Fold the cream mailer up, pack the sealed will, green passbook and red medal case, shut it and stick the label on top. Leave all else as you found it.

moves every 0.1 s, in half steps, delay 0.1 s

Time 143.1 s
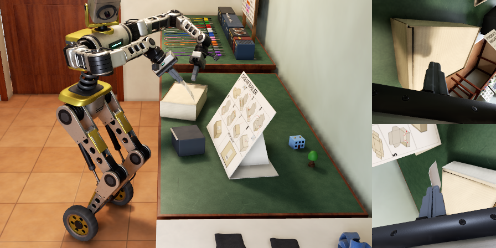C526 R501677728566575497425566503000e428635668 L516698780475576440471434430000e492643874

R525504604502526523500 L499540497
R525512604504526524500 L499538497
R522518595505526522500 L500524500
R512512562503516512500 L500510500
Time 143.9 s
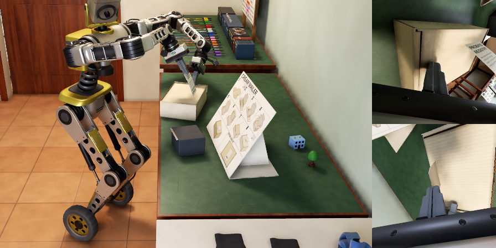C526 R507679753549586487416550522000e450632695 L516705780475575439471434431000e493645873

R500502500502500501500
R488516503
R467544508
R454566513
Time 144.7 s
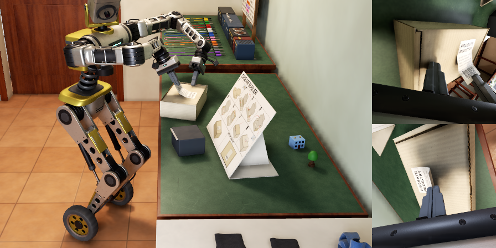C526 R496698756548587487416550523000e451640694 L516705780475575439471434431000e493645873

R496520500
hold
hold
hold
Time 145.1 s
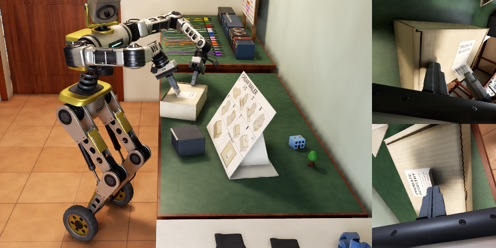C526 R496700756549586487416550522000e451641694 L516705780475575439471434431000e493645873

R501502498499500502522
hold
hold
hold
R503504499
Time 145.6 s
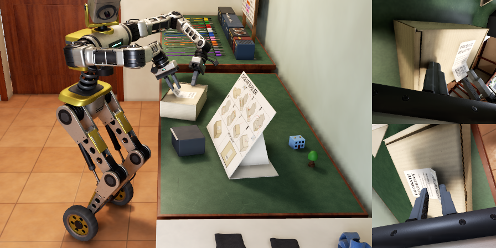C526 R496700756548587487416550522022e451641694 L516705780475575439471434431000e493645873

R507512499
R510514498
hold
R496482503
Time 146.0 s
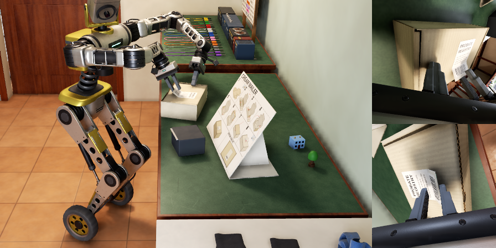C526 R496702755547587487416549522022e451642694 L516704780475575439471434431000e493645873

R473442509 L497506501
R462428510
R472450507
R489480504
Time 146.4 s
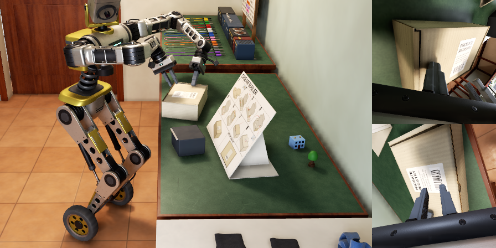C526 R491691757548587487416550522022e450636694 L516705780475575439471434431000e493645873

R497494501
hold
hold
hold
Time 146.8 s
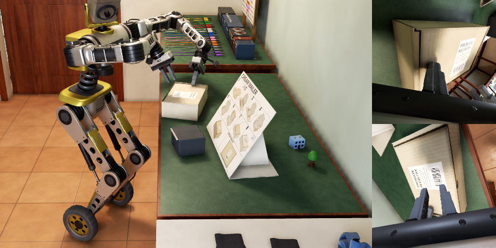C526 R490690757548587487416550522022e450635694 L516705780475575439471434431000e493645873

R517512497505500513506 L501480512504500500500
R530522493507500528500 L504454524510500498500
R536526491508500533500 L508442537512500495500
R535524493508498533500 L506448547517500493500
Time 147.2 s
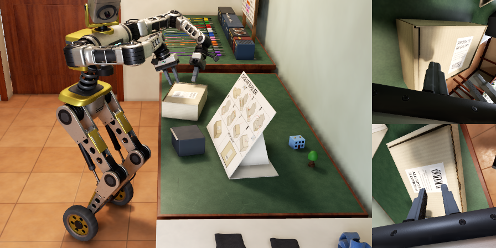C526 R495694756534594490409535524028e451639694 L517697784476579443469439427000e490643875

R535524493510498534500 L504456555520500492500
R536526491510498534500 L502460559521500493500
R536534491509498531500 L501462561522500491500
R531542491507498526500 L501462561522500491500
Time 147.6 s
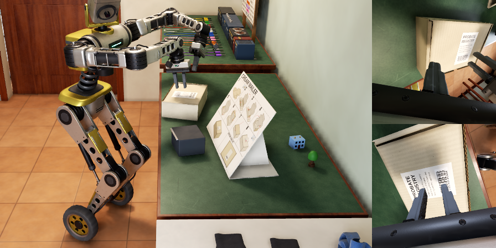C526 R503700754509600498403510524028e454645698 L517688797482588456466452419000e486642880

R521544494504500515500 L503462562522500491500
R508540497 L503464557521502493500
R503524499 L500476536513502495500
hold
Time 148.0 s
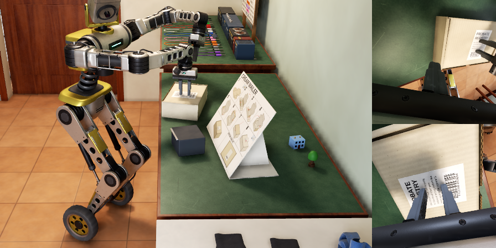C526 R505706753503600499403503524028e455649701 L518681808487594468463465414000e483642883

hold
L503502499
R502502501
hold
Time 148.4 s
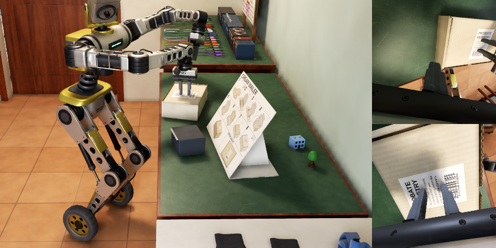C526 R505706753503600499403503524028e455649701 L518681808487594468463466413000e483642883

hold
R500502500
R500500500
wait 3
R500500500500500500540 L500500500500500500540
R500500500500500500540 L500500500500500500540
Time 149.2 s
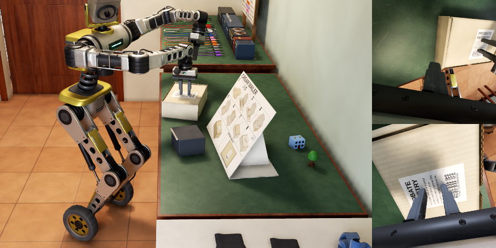C526 R505706754503600499403503524029e455649701 L518681808487594468463466413000e483642883

R500500500500500500540 L500500500500500500540
R500500500500500500520 L500500500500500500533
hold
hold
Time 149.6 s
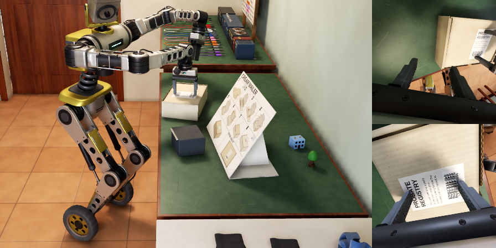C526 R505706754503600499403503524088e455649701 L518681808487594468463466413070e483642883

hold
R500482500
R498452499
R486430502499500497500
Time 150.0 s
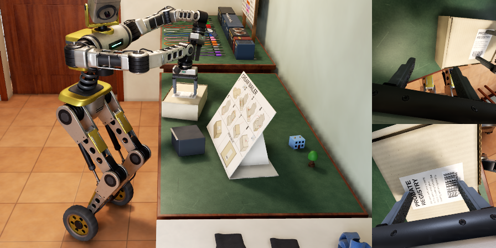C526 R505701753503600499403503524088e455647701 L518681808487594468463466413070e483642883

R468428507499500493500
R452432512498500490500
R442440514497498488500
R438444514495498487500
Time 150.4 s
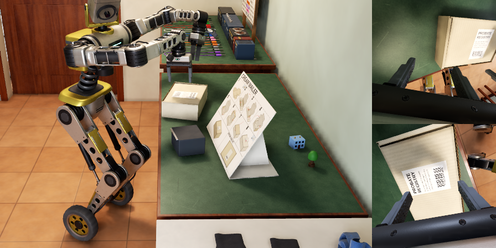C526 R496687756510599498403510523088e452638696 L518681808487594468463466414070e483642883

R436446513495500487500
R453460510497500492500
R478482505499500497500
hold
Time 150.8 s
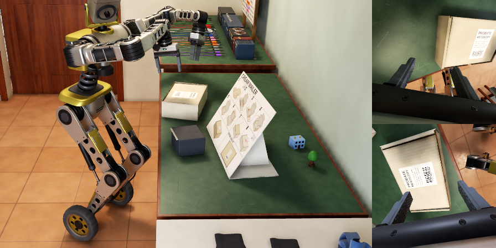C526 R486678758517598496404518523088e449632694 L518681808487594468463466413070e483642883

hold
hold
hold
hold
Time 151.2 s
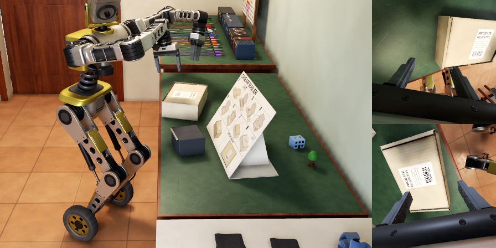C526 R486679758517599496404517523088e449632694 L518681808487594468463466413070e483642883

hold
hold
hold
hold
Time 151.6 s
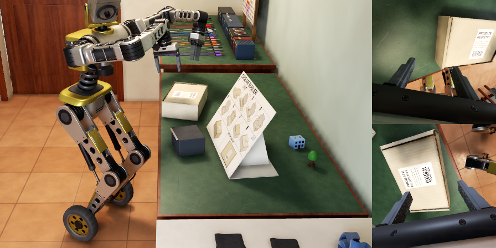C526 R486679758517599496404517523088e449633694 L518681808487594468463466413070e483642883

done
